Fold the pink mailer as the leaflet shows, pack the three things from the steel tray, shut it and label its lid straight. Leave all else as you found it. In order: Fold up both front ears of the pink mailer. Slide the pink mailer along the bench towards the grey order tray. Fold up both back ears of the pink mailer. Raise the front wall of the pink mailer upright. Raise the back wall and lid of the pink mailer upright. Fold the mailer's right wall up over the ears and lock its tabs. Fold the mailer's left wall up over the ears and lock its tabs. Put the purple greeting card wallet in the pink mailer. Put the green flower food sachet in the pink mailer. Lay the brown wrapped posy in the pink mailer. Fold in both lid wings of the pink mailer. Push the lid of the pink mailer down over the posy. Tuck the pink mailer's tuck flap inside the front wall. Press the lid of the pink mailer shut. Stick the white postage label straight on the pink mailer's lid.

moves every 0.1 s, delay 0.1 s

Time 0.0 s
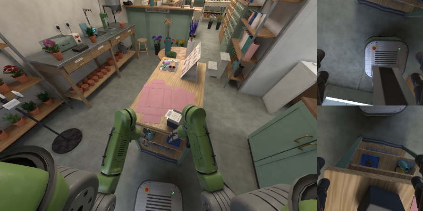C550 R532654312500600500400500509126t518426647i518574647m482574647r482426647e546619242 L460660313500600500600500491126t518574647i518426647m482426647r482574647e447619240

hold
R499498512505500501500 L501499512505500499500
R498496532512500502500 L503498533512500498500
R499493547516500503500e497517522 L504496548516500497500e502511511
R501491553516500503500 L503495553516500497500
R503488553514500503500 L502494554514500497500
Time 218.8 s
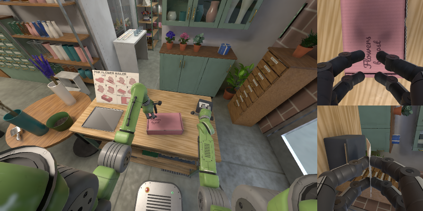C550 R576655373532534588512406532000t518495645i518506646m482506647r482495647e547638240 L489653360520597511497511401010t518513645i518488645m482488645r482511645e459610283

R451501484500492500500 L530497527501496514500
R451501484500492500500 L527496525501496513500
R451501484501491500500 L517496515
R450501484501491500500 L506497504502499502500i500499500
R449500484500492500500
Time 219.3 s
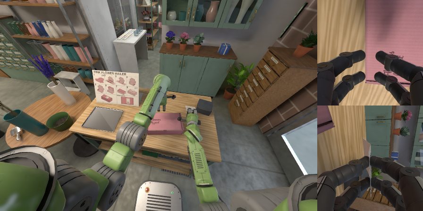C550 R549656364519534592507406533000t518495645i518506646m482506647r482495647e547639229 L501652372500599511501511401014t518515646i518485647m482485647r482515647e469603295

R449500484500492500500 L498499498501500500500
R450501484500491500500
R451502485500491500500 L500500500
R452501486500492500500
R455500487500493501500
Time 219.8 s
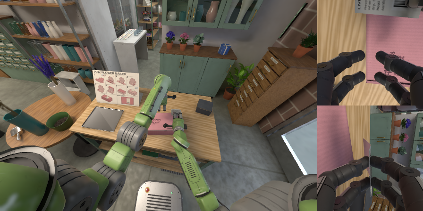C550 R523656357505534594501406534000t518495645i518506646m482506647r482495647e551639228 L501652372500599512501512401015t518515646i518484647m482485647r482515647e470603295

R471500491500495501500
hold
R498500498
hold
hold
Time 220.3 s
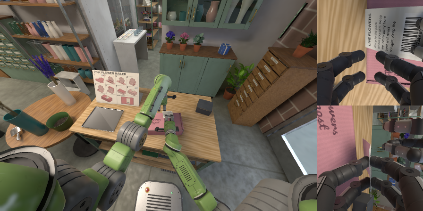C550 R513656354500534594500406534000t518495645i518506646m482506647r482495647e552639228 L501651372500599512501512401015t518515646i518484647m482485647r482515647e470603295

hold
R500499499
R499502496t500513493m500475485 L503503498
R498508492 L510509498
R498513489499499500500 L514513498
R500514489498500500500 L516514498
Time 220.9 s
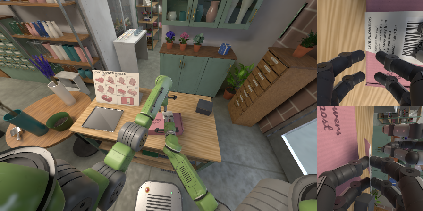C550 R512659352499534594500406534000t518495645i518506646m482506646r482495647e553640226 L504654372500599512501512401015t518515646i518484647m482485647r482515647e472604295

R500513491496500500500 L516514497
R499512493495500500500 L516514497
R499509494496500500500 L512517496
L505522494
L500521494
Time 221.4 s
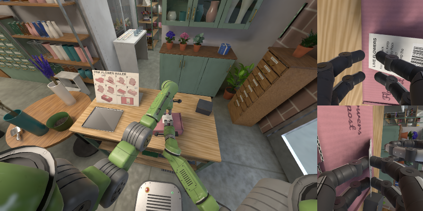C550 R512665348499541591500409541000t518495645i518506646m482506646r482495647e554639225 L511663371500599512501512401015t518515646i518484647m482485647r482515647e475607295

L499518496
L500513498
L499513498
L499509499
hold
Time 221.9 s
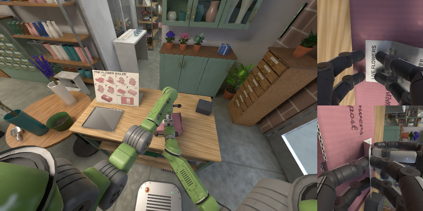C550 R512665348499541591500409541000t518495645i518506646m482506646r482495647e554639226 L512671370500599513501513401014t518515646i518484647m482485647r482514646e475610294

L499507499
Lt501502501r500502501
Lt501502502
Rt500506497i500488494m500486493r500514493 Lr500503501
Rt500499500i500499500m500499500r500501500 Lt501503502
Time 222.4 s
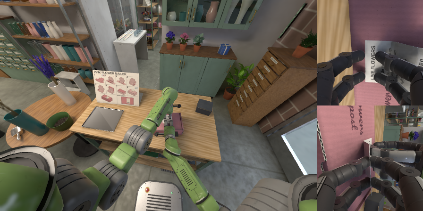C550 R512665349499541591500409541000t518495645i518506646m482506646r482495647e554639226 L512671370500599513501513401014t518514646i518484647m482485647r482514646e475610295

R500499500i500501500m500501500r500499500 Lr500503502
Rt500499500i500502500m500502500r500499500
Rt500498500i500502500m500502500r500498500 Lt500504502r500504502
Rt500497500i500503500m500503500r500497500
Rt500490501i500508500m500508500r500488500
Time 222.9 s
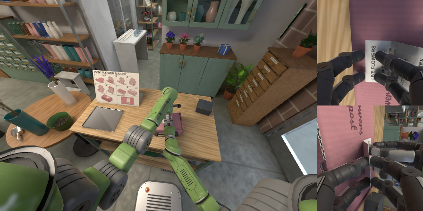C550 R512665349499540591500409540000t518492645i518508646m482509647r482493647e554639226 L512671370500599513501513401014t518514646i518484647m482485647r482514646e475610295

Rt500489501i500508500r500487499 Lt500504502
Rt500489501r500488499 Lr500504502
Rt500492500r500493498 Lt500505502
R500499500t500495501 Lr500505502
Rt500504499i500493498m500492497r500507498
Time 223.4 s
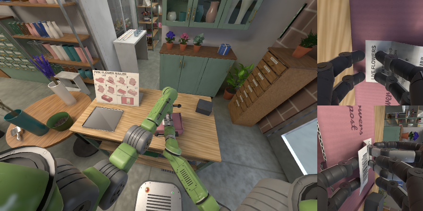C550 R512665349499540591500409540021t518479646i518516647m482516647r482479646e554639226 L512671370500599513501513401014t518515646i518484647m482485647r482515646e475610295

Rt500516495i500479491m500478490r500523492
R500499500t500525489i500468482m500467481r500535484
Rt500524488i500470481m500471481r500533482 Lt500505502
Rt500513494i500486492m500485491r500520490
R499497498t500505498i500495498m500493497r500511496
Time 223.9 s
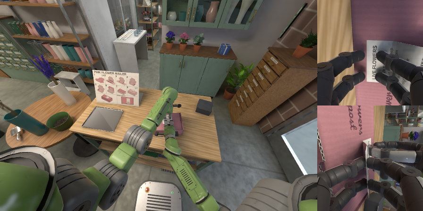C550 R512665349499541591500409541000t518490643i518501640m482501641r482491643e554639226 L512671370500599512501512401016t518516647i518484647m482485647r482516647e475610295

Rt500501500i500500501m500498500r500505499
Rt500498501i500503502m500501501r500501500
Rt500497501i500505502m500503502r500498501
Rt500496501i500506502m500505502r500496501
Rt500496501i500508503m500507503r500495501
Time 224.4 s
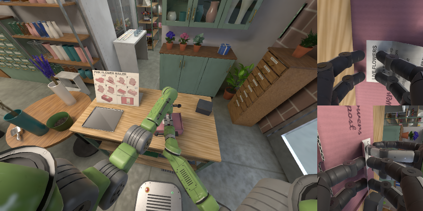C550 R512665349499540591500409540001t518487645i518505643m482504643r482489645e554639226 L512671370500599513501513401015t518516647i518484647m482485647r482516647e475610295

Rt500496501m500507502r500495501
R500500500i500505502
Ri500503501m500503501
Rt500502499i500498499m500498499r500502499
R500500495t500505498i500493497m500492497r500507498
